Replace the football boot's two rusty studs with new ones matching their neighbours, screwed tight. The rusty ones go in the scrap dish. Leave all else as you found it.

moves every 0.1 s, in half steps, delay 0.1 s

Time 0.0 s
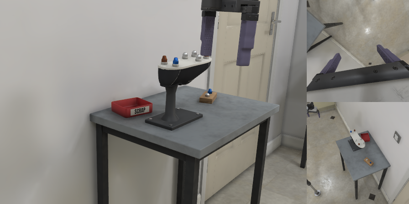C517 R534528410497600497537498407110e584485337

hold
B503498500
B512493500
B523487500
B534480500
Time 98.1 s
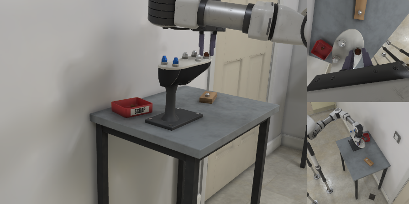C517 R550550559500600500600500503025e512507479

R500500500500500500500
R500500500500500500484
hold
R500500500500498500500
R500500500500496500500
R500500500500492500500
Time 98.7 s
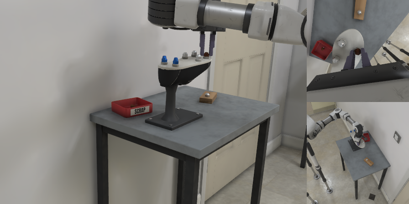C517 R550550559500600500600500503017e512507479

R500500500500474500500
R500500500500452500500
R500500500500424500500
R500500500500402500500
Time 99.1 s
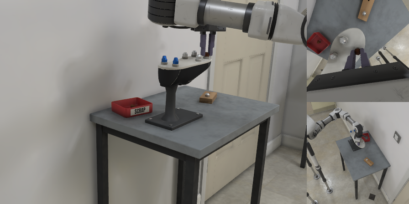C517 R550550559500600500596500529016e512506479

R500500500500392500500
R498500499501388498500
R498500499501388498500
R498500499498388499500
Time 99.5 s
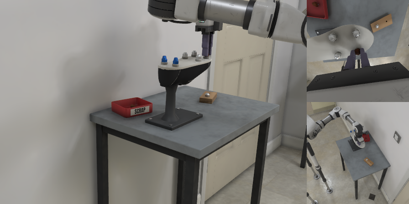C517 R550549559500600500545500590016e512502478

R498500499498388499500
R498500499501390498500
R498500499501390498500
R499500498498388499500
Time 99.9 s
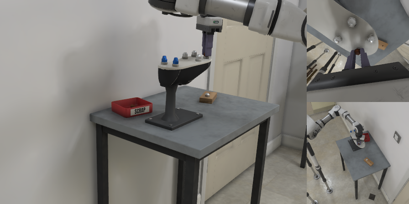C517 R550549559500600500464500593016e513498477

R499502498498388499500
R499502498501388498500e502486494
R499502498501388498500
R499502496498388499500
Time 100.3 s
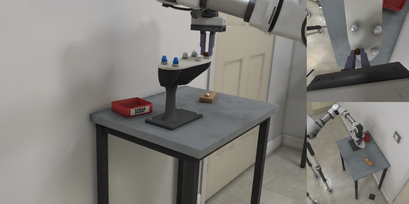C517 R550549560500600501407500535016e514493477

R499502496498390499500
R501502496499390498500
R501502496499388498500
R501502496498388499500e505482497
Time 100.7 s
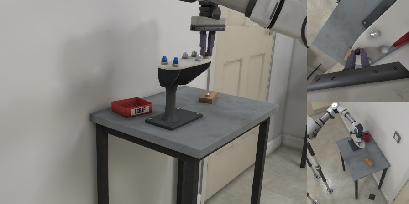C517 R550549560500600501411500455016e515488476

R501502496498390499500e498506499
R501502496499390498500
R503502497499388498500e498504499
R503502497499388498500e496512501
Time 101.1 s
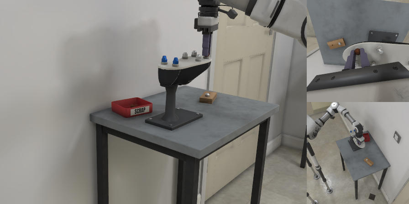C517 R550549559500600500474500404016e516485476

R502502499501390498500
R502502499501396498500
R502502499499434498500
hold
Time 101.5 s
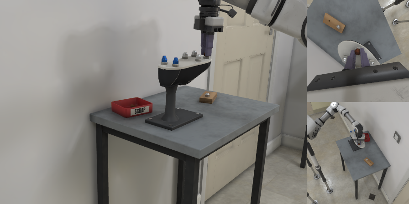C517 R550549559500600500549500413016e516484475

R502502499500498500500
hold
hold
R500500500500500500500
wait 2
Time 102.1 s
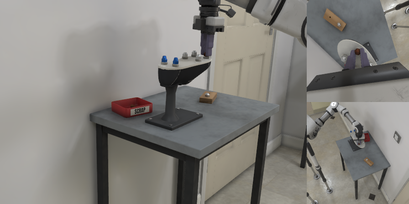C517 R550549559499600500553500415016e517483475

hold
R502502501500502500510
R502502499501502498509
R502502499501504498500
R502502499500510500500
R500502500500526500500
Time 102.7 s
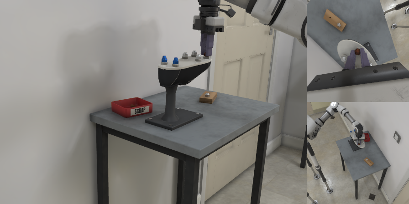C517 R550549559500600500551500414023e517483475

R500500500500548500500
R500500500500576500500
R500500500500598500500
R500500500500608500500
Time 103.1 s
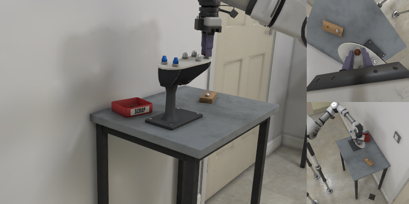C517 R550550559500600500518500402025e516486476

R500500500502612501500
R499500502502612501500
R500500500499612502500
R500500500499612502500
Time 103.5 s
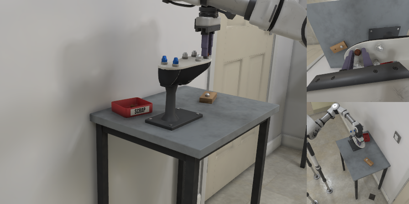C517 R550550559500600500440500420025e514491476

R500500500500610500500
R500500500500610500500
R500500500500612500500
R500500500502612501500
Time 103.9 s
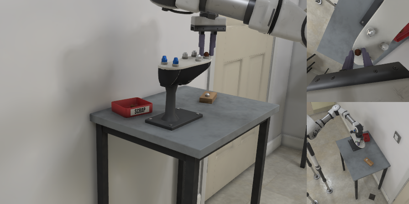C517 R550550559500600500400500491025e513496477

R500500500502610501500e497524503
R500500500499610502500
R499500502499612502500
R500500500500612500500
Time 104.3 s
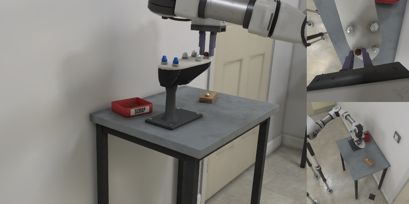C517 R550549559500600500426500568025e512501478

R500500500500610500500
R500500500500610500500
R500500500500612500500
R500500500501612502500
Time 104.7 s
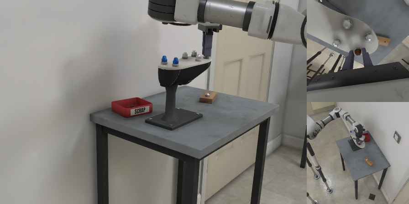C517 R550550559500600500500500600025e512504478

R500500500501610502500
R500500500500610500500e501488498
R500500500500612500500
R500500500499612502500
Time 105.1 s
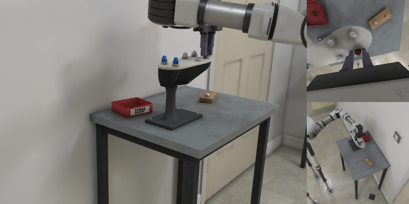C517 R550550559500600500574500567025e512505478

R500500500499604502500
R500500500500564500500
R500500500500522500500
R500500500500504500500
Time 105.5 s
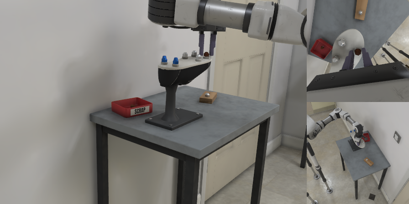C517 R550550559500600500600500504025e512506479

hold
hold
R500500500500498500484
hold
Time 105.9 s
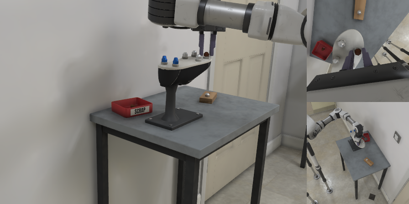C517 R550550559500600500600500502025e512506479

R500500500500496500500
R500500500500492500500
R500500500500474500500
R500500500500452500500
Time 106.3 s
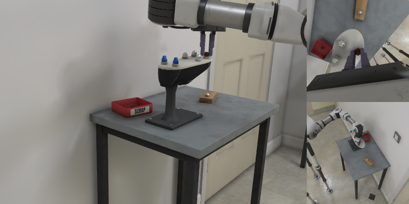C517 R550550559500600500600500508016e512506479

R500500500500424500500
R500500500500402500500
R500500500501392498500
R500500500501388498500
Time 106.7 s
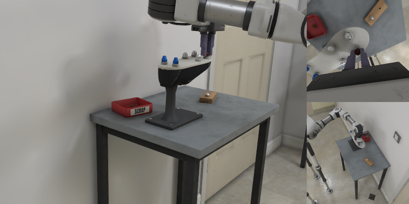C517 R550549559500600500577500564016e512503478

R500500500498388499500
R500500500498388499500
R500500500501390498500
R501500498501390498500
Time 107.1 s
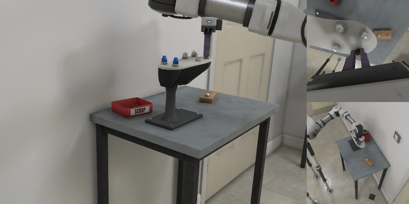C517 R550549559500600500515500599016e513499478

R501500498501388498500
R501500498498388499500e503482497
R501500498498388499500
R501500498499388498500
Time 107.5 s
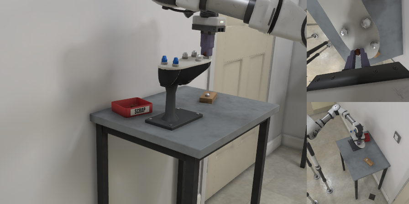C517 R550549559500600500429500570016e513495477

R501500498501390498500
R501500498498390499500
R501500498498388499500
R501500498501388498500e506480495
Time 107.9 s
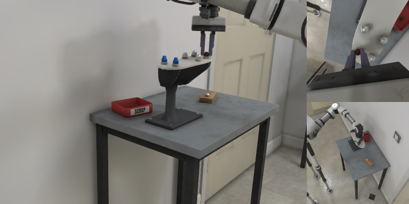C517 R550549559500600500400500495016e515489476

R501500498501390498500
R501500498499390498500e500500500
R501500498498388499500e498506501
R501500498498388499500e500498500
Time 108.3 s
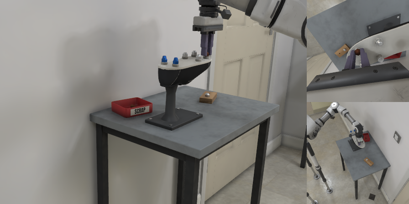C517 R550549559500600500437500422016e516486476

R501500498501390498500e498506499
R501500498501390498500
R501500498499388498500e505484497
R501500498498396499500
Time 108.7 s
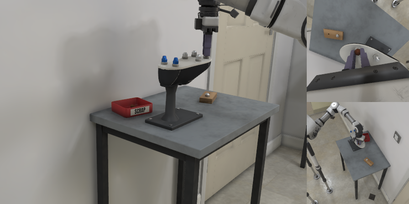C517 R550549559500600501515501401016e516486475

R501500498498436499500
R501500498500476500500
hold
hold
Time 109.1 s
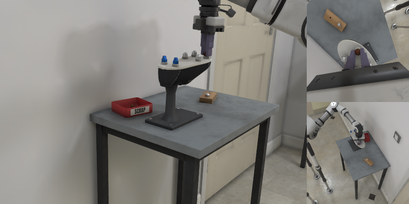C517 R550549559500600501553501415016e517482475

R501500498498502499510
R501500498498504499509
R501500498500506500500
R501500498500510500500
R500500500500526500500
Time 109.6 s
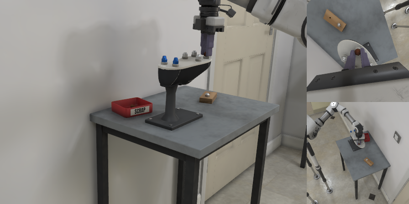C517 R550549559500600500551500414024e517482475

R502500501500548500500
R502500501500576500500
R500500500500600500500
R500500500500610500500
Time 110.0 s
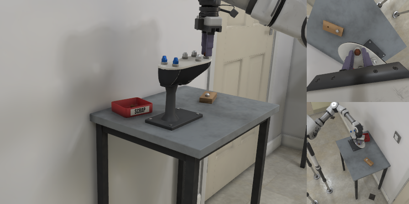C517 R550549559500600500518500402025e516485475

R500500500500610500500
R500500500501610502500
R499500502502612501500e493532504
R500500500500612500500
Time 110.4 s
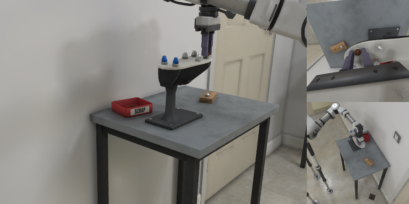C517 R550549559500600500440500420025e514490476

R500500500500610500500
R500500500501610502500
R500500500501612502500
R500500500500612500500
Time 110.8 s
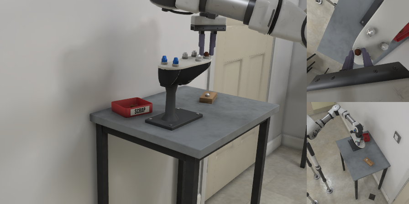C517 R550549559500600500400500490025e513496477

R500500500500610500500
R500500500500610500500
R500500500499612502500
R500500500499612502500
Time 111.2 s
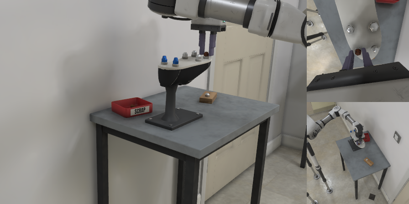C517 R550549559501600500426500567025e512500477

R500500500502612501500
R500500500502610501500
R498500499499610502500
R500500500499612502500
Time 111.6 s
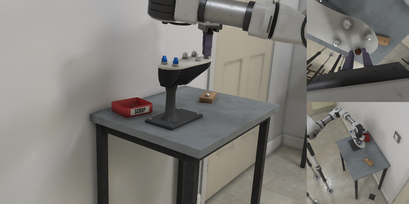C517 R550549559500600501501499600025e512504478

R500500500500612500500e500498500
R500500500500610500500e501488498
R500500500499610502500
R500500500499612502500
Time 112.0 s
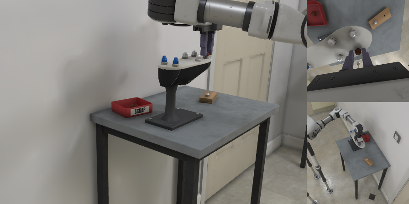C517 R550549559500600500574500567025e512504478

R500500500500604500500
R500500500500564500500
R500500500500524500500
hold
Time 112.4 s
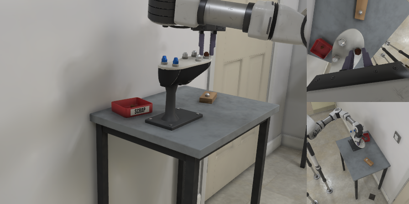C517 R550549559500600500600500504025e512506479

hold
R500500500500498500484
hold
R500500500500496500500
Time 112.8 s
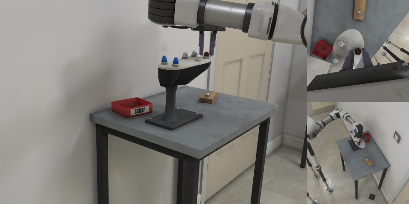C517 R550549559500600500600500502025e512506479

R500500500500490500500
R500500500500474500500
R500500500500452500500
R500500500500424500500
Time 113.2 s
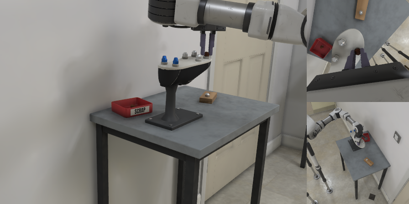C517 R550549559500600500599500512016e512505479

R500500500500402500500
R500500500500392500500
R500500500501388498500
R498500499501388498500
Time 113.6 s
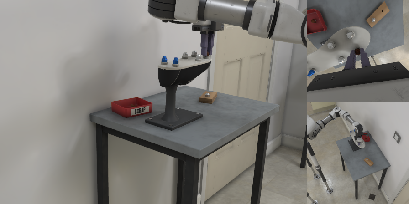C517 R550549559500600500570500571016e512502478

R498500499500390500500
R498500499498390499500e501486496
R498500499501388498500
R499500498500388500500
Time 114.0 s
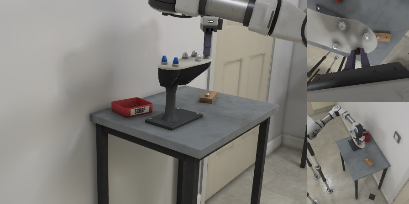C517 R550549559500600500495500600016e513498477

R499500498498388499500
R499502498498388499500
R499502498498388499500
R499502498499388498500e505480497
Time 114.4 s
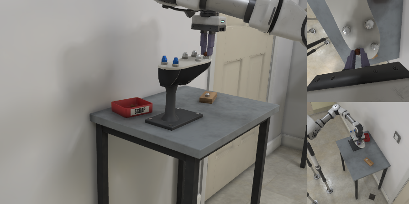C517 R550549559500600500422500563016e514493477

R499502498499388498500
R501502498498390499500
R501502496498390499500
R501502496500388500500e506478495
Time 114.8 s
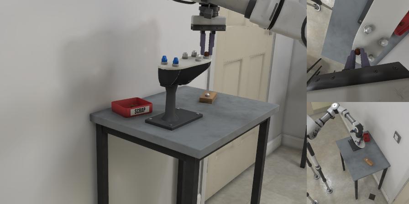C517 R550549559500600500401500484016e515488476

R501502496499388498500e498504499
R501502496499390498500e498506499
R501502496499390498500e500502500
R501502498498388499500e498508501
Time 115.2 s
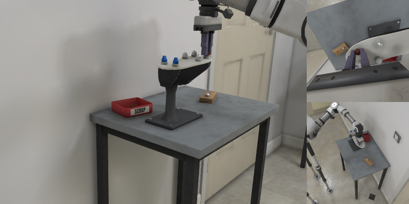C517 R550549559500600500445500416016e516486476

R501502498498388499500
R502502499501390498500e505484497
R502502499500396500500
R502502499498434499500
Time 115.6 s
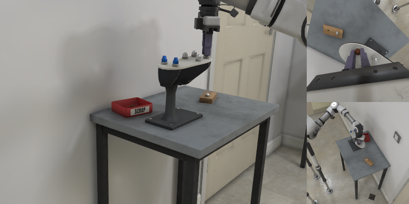C517 R550549559500600500525500403016e516484475

hold
hold
hold
R502502499501502498510
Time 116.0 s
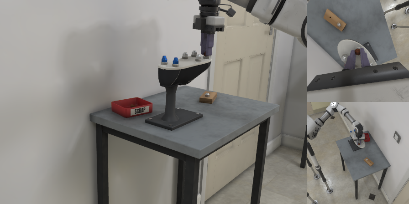C517 R550549559500600500552500415016e517482475

R502502499501502498509
R502502499500504500500
R500502500500510500500
R500500500500526500500
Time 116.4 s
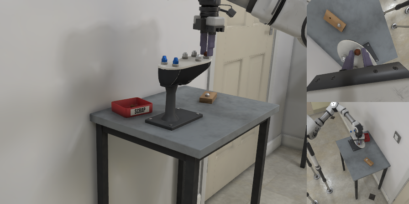C517 R550549559500600500551500414025e517482475

R500500500500548500500
R500500500500576500500
R499500502500600500500
R500500500499610502500
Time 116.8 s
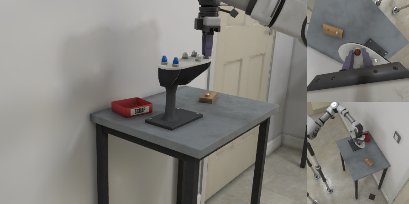C517 R550549559500600500509500400025e516485475

R500500500501610502500
R500500500502610501500
R500500500500612500500e493532504
R500500500500612500500
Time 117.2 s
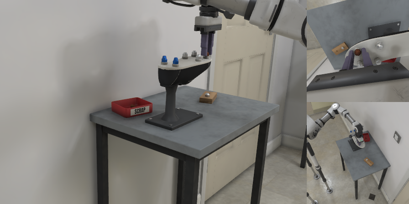C517 R550549559500600500432500427025e514491476

R500500500500610500500
R500500500501610502500
R500500500501612502500
R500500500500612500500
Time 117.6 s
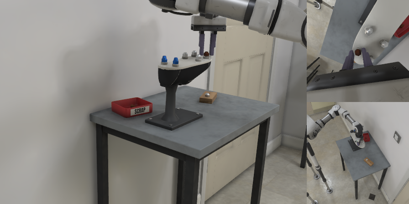C517 R550549559500600500400500501025e513496477

R500500500500610500500
R500500500500610500500
R500500500499612502500
R500500500499612502500
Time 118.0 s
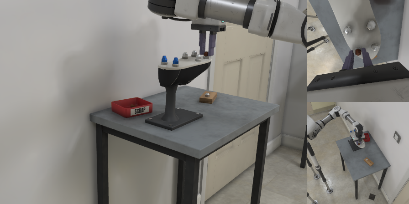C517 R550549559500600500434500575025e512500477

R500500500500610500500
R500500500500610500500
R500500500502612501500
R499500502502612501500
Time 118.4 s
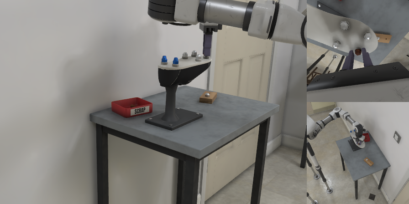C517 R550549559500600500511500599025e512504478

R500500500499610502500e500498500
R500500500499610502500e502486501
R500500500499612502500
R500500500500612500500
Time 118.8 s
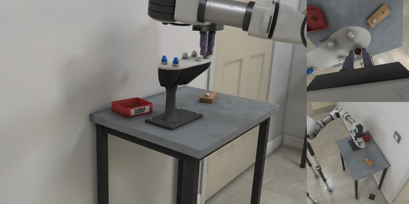C517 R550549559500600500581500559025e512504478

R500500500500604500500
R500500500500564500500
R500500500500524500500
hold
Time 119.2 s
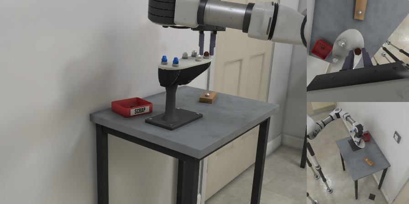C517 R550549559500600500600500503025e512506479

hold
R500500500500498500484
hold
R500500500500496500500
